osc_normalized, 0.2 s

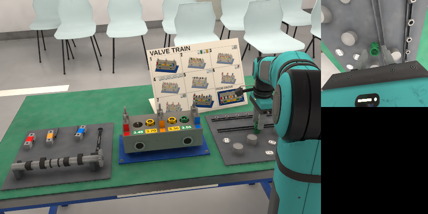R 661 -117 831, 0 0 -100, 99 10 0, 42. Camera -269 224 1500, 85 3 -53, 0 -100 -5

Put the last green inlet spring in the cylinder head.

[-0.002, -0.003, -0.003, 0.000, 0.000, 0.000, 0.97]
